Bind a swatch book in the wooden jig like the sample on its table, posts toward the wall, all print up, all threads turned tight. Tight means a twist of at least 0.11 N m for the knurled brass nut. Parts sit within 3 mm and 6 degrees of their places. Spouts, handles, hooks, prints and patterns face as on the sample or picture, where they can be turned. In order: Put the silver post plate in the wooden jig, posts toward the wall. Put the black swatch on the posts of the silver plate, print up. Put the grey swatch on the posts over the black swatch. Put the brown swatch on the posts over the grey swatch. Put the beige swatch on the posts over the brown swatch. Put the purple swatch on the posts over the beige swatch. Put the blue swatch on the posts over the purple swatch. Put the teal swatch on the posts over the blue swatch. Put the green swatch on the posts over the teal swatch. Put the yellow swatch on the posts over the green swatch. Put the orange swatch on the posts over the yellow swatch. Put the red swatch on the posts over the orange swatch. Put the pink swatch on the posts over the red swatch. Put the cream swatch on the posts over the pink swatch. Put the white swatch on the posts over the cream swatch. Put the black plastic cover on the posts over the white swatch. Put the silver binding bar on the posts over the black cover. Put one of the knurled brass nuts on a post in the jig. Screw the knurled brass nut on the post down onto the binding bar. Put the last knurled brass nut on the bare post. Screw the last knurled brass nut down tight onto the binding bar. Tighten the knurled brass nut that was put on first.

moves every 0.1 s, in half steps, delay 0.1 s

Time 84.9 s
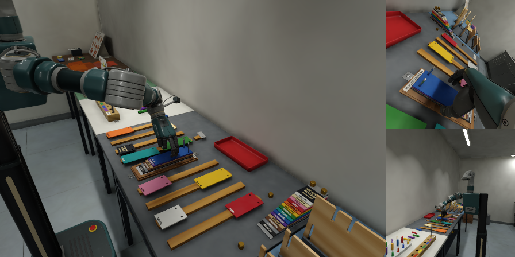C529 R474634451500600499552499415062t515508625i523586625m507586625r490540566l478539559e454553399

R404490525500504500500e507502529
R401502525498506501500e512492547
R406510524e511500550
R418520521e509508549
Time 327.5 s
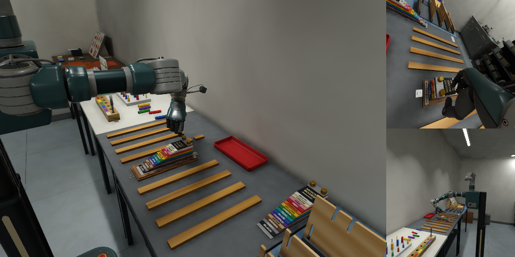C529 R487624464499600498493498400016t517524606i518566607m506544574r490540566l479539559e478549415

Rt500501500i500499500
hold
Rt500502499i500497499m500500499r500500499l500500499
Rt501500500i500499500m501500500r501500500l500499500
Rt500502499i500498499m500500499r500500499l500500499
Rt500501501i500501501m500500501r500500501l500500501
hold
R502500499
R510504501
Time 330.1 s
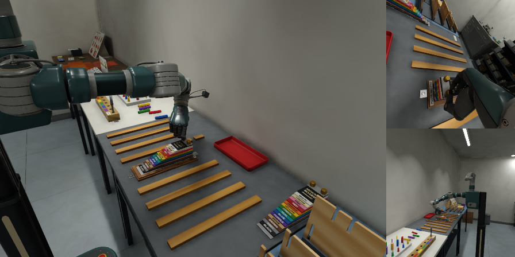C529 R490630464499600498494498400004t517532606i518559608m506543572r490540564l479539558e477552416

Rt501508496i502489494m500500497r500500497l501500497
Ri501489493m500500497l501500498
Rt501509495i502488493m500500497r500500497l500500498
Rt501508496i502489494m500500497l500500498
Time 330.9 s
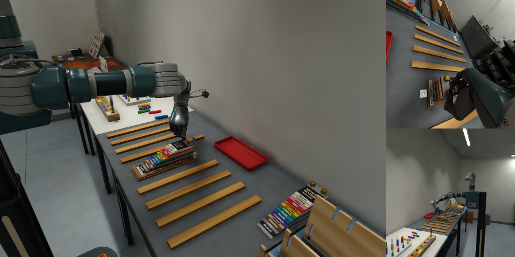C529 R490629464499600498494498400004t517533606i519559608m506544565r490541558l479540553e477552416

R498500501499518498500t501509495i502488493m500501498l500501499
R498500501499536498500t501505497i502492495r500501499l500501499
R496500501500550500500t502506496i502490494m500501499r499501499
R496500501500558500500t502508495i502489493
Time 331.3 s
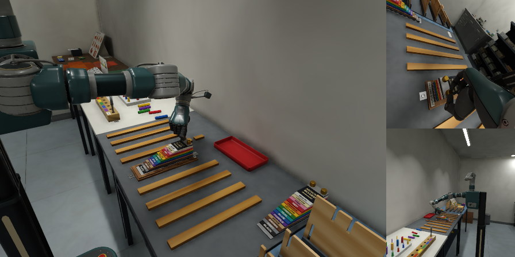C529 R490629464499600498478498403004t516533606i518560608m506545563r490542556l478541551e477553417

R498500501500564500500t502509495i502488493r500501499
R497500502499568498500t503511494i503486492
R498500501499568498500t503512493i503485491r500501500
R498500501500568500500t504514492i504483490
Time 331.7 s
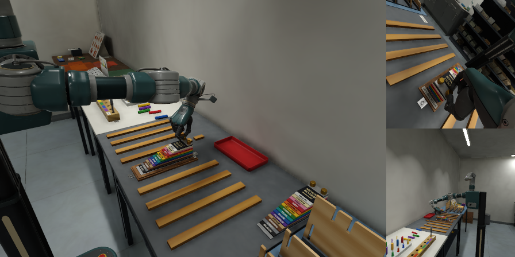C529 R490629464499600498442498419004t516533606i518560608m506545562r490543556l478542551e477557416

R498500501500562500500i503483489
R498500501502554499500
R498500501501534497500
hold
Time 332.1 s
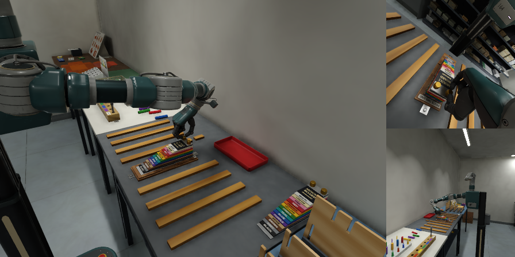C529 R490629464499600498411498454004t516533606i518559609m506545562r490543556l478542551e479559411

R498500501500502500500
hold
hold
Rt503512495i502486492
Rt501505498i501494497
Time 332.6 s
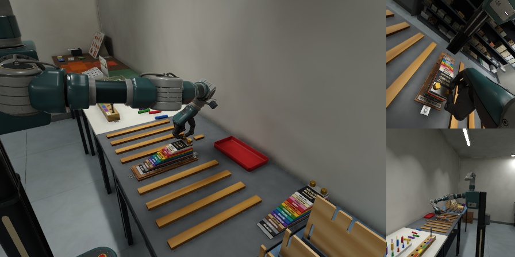C529 R490629464499600498410498456004t516533606i519559609m506545562r490543556l478542551e479559409

Rt500499500i500501500
Rt500498500
Rt500497500i499502500
Rt500497500i500503500
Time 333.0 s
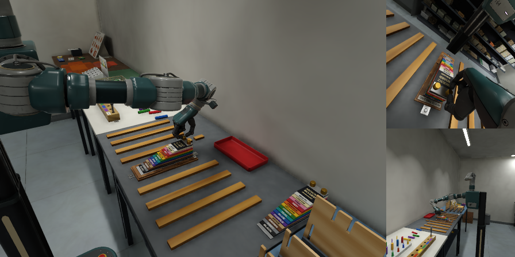C529 R490629464499600499410498456005t516532606i519560609m506545562r490543556l478542551e480559409

Rt500496500i499506500m500500501r500500501l500500501
Rt500498500i499505499m500499505r500498504l500499504
Rt501499500i499503499m500498507r500499503l500499503
Ri500500499m500498508r500498506l501498505
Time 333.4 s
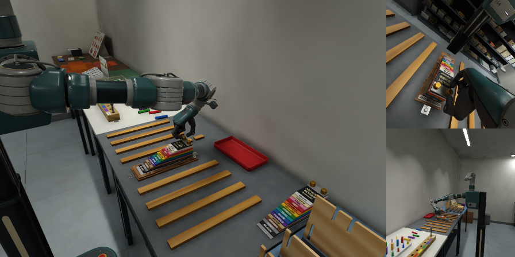C529 R490630465499600498410498456012t516528606i518566608m506545564r490542557l478541552e480559409

Rm500500506r500500504l501500503
Rm500500504r500500504l500500503
Rm500500503r500500502l500500502
Rm500500502r500500502
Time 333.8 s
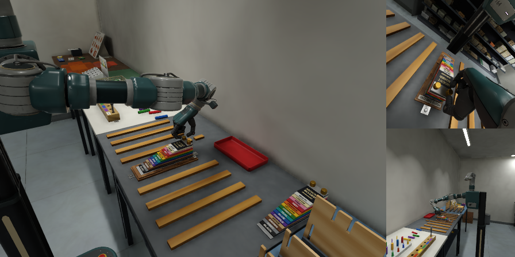C529 R490629465499600498410498456011t517528606i518566607m506543573r490541563l478540557e480559409

hold
R496500501500496500500r500500502l501500501
R494500499500464500500r500499501
R494500499500428500500r500499501
R496498501500406500500l500499501
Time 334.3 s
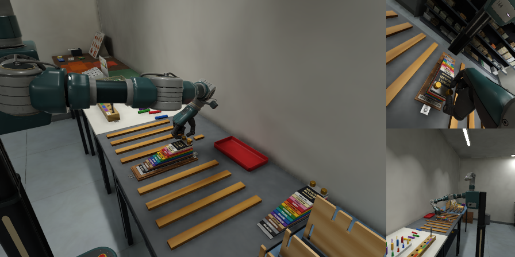C529 R490630464499600499414498448011t517528606i518566607m506543574r490541566l479540559e479559411

R496498498500400500500
R498496497500400500500
R498498497500404500500
R497498499498436501500
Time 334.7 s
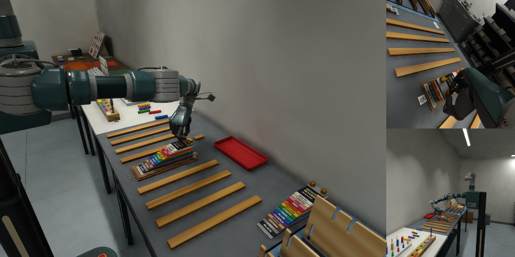C529 R490630464499600499466499406011t517528606i518566607m506543574r490540566l478539560e477555416

R497500499498472501500
hold
hold
Rt500502500i500498500
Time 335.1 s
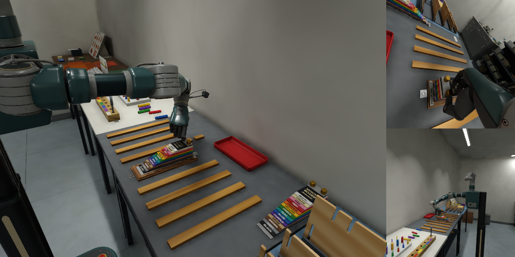C529 R490630464499600498495498400011t517528606i518566607m506543574r490540566l478539560e477553416

R496498501t500505500i500495500
hold
Ri500495500
Rt500498500i500495500
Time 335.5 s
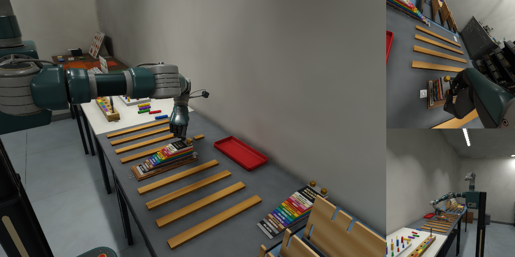C529 R490630464499600498494498400005t517532607i518562608m506543574r490540566l478539560e477553416

Rt500497500i500495500
Rt500498500i500499500
Rt501505497i501495497m500500499r500500499l500500499
Rt501512494i502490493m500500497r500500497l501500497
Rt502517492i503485490
